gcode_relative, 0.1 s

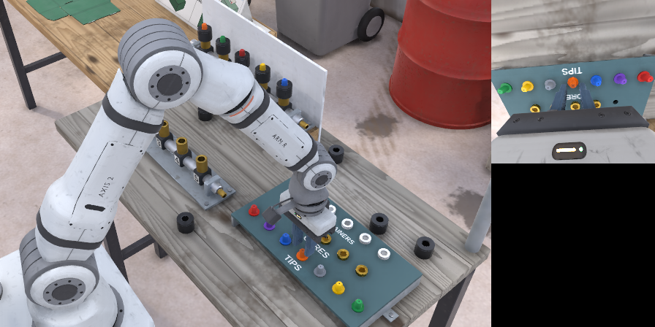R 500 -112 79, -1 0 -100, -6 100 0, 24. Base. Camera -29 -668 1048, 41 59 -70, 82 -58 -1

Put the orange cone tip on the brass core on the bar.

G91 G1 X0.3 Y-0.1 Z-5.7
